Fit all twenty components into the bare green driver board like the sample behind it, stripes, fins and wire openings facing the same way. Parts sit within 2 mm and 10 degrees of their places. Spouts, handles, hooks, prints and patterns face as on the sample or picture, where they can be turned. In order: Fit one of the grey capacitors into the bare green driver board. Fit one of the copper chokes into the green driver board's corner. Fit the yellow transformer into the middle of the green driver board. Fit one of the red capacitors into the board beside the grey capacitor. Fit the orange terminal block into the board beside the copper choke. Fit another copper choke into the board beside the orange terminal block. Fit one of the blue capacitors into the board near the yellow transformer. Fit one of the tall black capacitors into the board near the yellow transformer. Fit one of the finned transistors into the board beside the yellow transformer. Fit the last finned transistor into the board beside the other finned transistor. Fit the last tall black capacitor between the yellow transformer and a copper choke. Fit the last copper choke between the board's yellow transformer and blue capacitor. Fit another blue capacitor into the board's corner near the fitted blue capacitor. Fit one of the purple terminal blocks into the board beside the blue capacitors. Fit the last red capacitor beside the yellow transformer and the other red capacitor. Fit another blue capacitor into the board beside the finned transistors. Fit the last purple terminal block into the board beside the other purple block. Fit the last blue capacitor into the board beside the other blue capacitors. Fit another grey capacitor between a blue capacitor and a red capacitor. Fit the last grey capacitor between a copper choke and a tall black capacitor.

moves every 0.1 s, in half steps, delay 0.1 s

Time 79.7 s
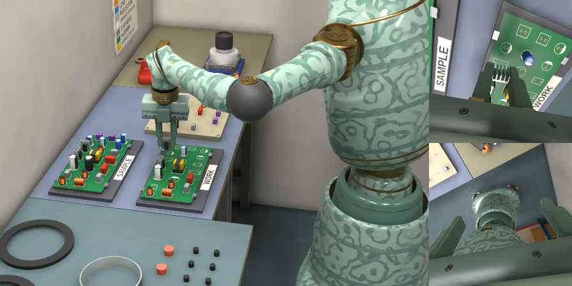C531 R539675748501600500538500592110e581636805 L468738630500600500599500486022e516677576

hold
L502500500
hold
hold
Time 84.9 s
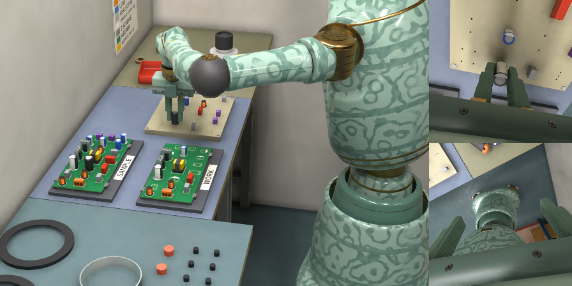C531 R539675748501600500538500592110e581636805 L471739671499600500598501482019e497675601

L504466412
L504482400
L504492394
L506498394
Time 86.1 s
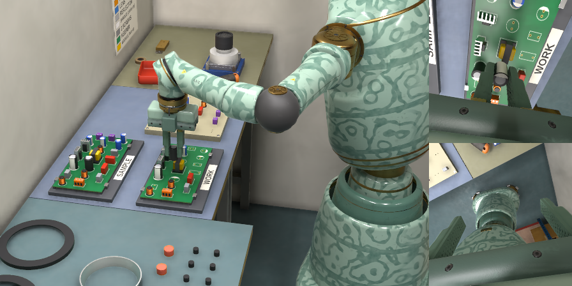C531 R539675748501600500538500592110e581636805 L473734611500600500598500481019e532678566

L502522482
L501516494
hold
hold
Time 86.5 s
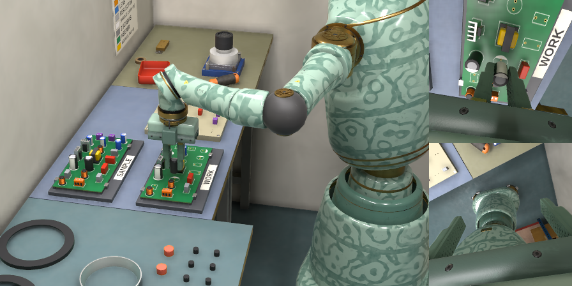C531 R539675748501600500538500592110e581636805 L473739607500600500598500481019e533678565

hold
L502510500
L502520500
L500520500
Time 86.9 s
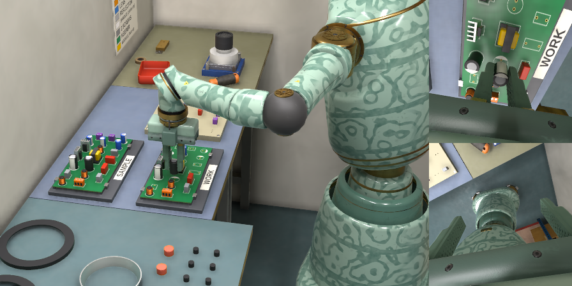C531 R539675748501600500538500592110e581636805 L474740607500600500598500481019e533678565

L500514500
L500512500
L500510500
hold
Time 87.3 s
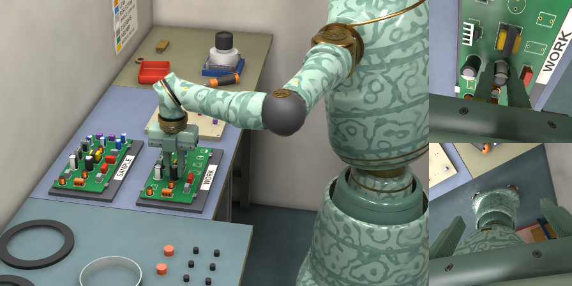C531 R539675748501600500538500592110e581636805 L473744607500600500598500481019e533678565

hold
L502504500
hold
L502504500500500500510
L502502500500500500509
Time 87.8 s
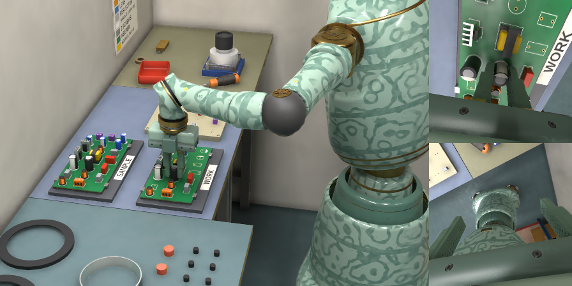C531 R539675748501600500538500592110e581636805 L473744607499600500598500481021e533678565

L500498500
hold
L502492500
L502480500
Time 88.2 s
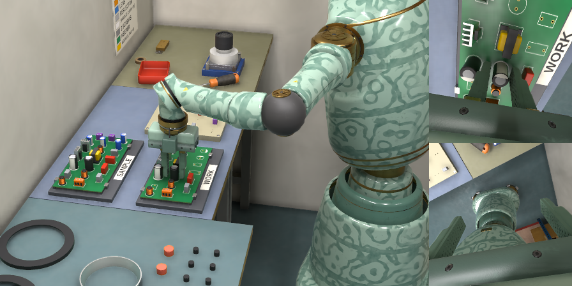C531 R539675748501600500538500592110e581636805 L473744607500600500598500481028e533678565

L501466506
L507464535500502500500
L512470567
L515482594500500500500
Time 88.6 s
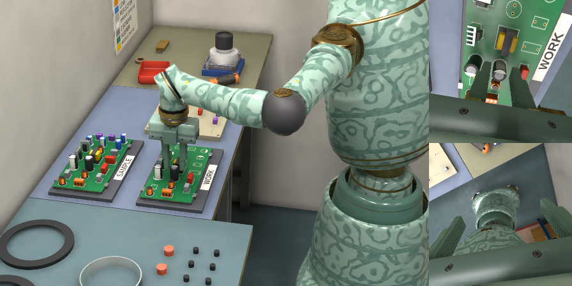C531 R539675747501600500538500592110e581636805 L474737612499600500598501480028e530678567

L518492606e443492533
L521498611
L519498610
L521500611
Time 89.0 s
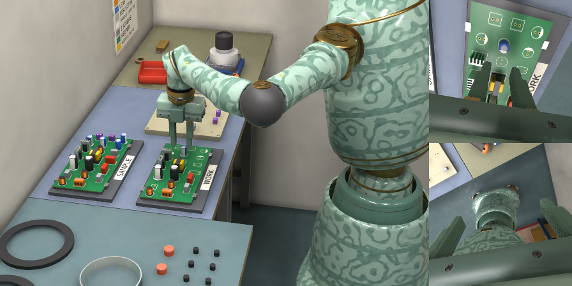C531 R539675748501600500538500592110e581636805 L478736635499600499598501481028e517676576

L519498610
L519498612502498500500e435484574
L519498612
L519498610
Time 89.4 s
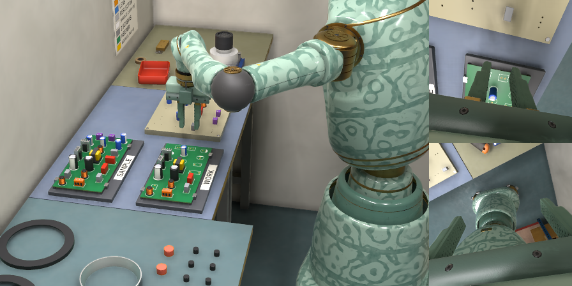C531 R539675748501600500538500592110e581636805 L482736659499600500598501481028e502673592

L520500608
L521500611
L519500610
L516504602
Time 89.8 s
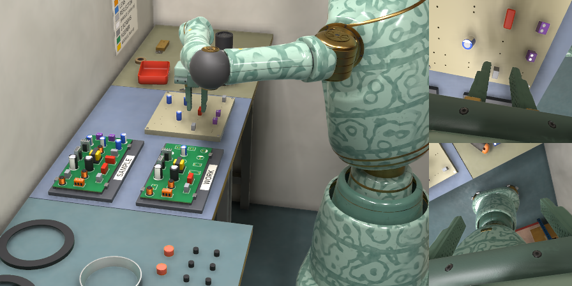C531 R539675748501600500538500592110e581636805 L486736683499600500598501482028e492672614

L515508590
L513514572
L509518555
L505520533
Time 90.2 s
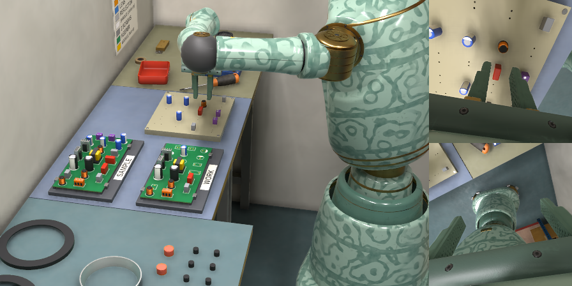C531 R539675748501600500538500592110e581636805 L490738701499600500598501481028e489673630

L502518516
L502512504
hold
hold
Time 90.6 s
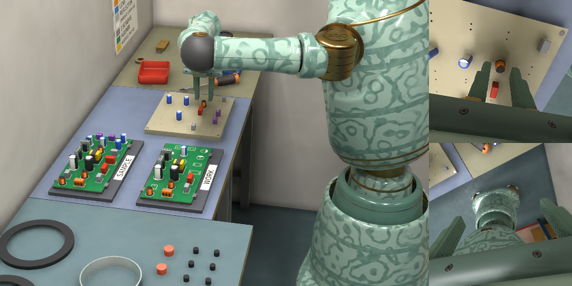C531 R539675748501600500538500592110e581636805 L490742704499600500598501482028e489675632

hold
L500510500
L500520500
L500520500
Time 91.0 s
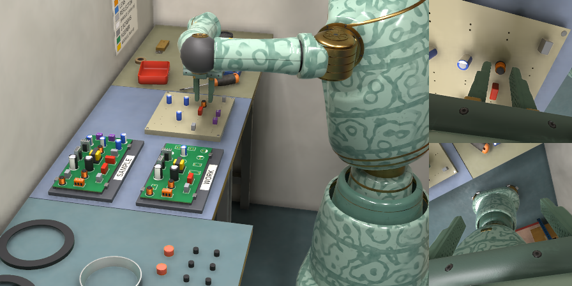C531 R539675748501600500538500592110e581636805 L490744704499600500598501481028e489676632

L502516498500498500500
L502508498
hold
hold
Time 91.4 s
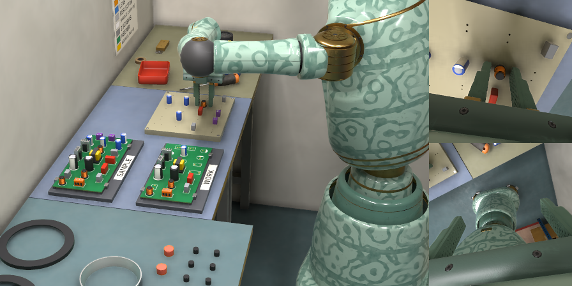C531 R539675748501600500538500592110e581636805 L490746704499600500598501482028e489678632

hold
L500500500500500500472
hold
hold
hold
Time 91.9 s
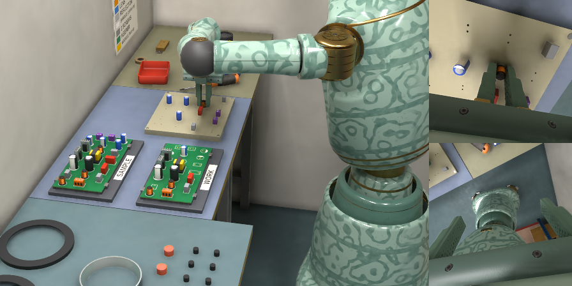C531 R539675748501600500538500592110e581636805 L490746704499600500598501482014e489678632

L502490500
L502476500500502500500
L499460486
L494450459
L488454433
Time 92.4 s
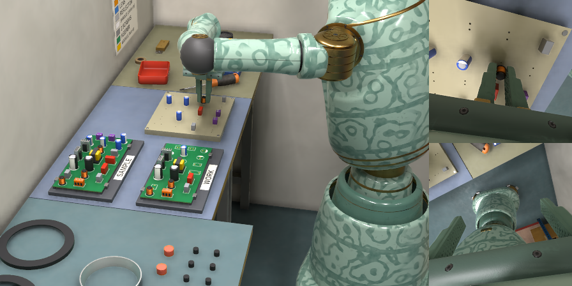C531 R539675748501600500538500592110e581636805 L490740702499600501598501481014e489673628

L487470410
L486484398
L484492396
L484496396
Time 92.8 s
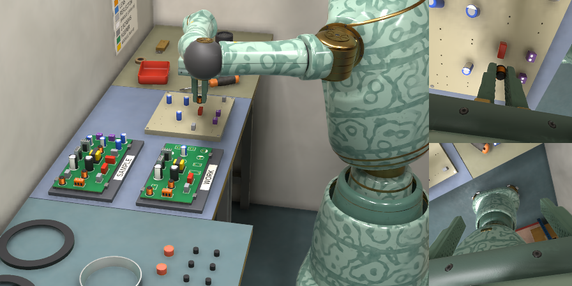C531 R539675748501600500538500592110e581636805 L486735683499600501598501481014e494672608

L484500394
L484500394
L484500396
L484500396
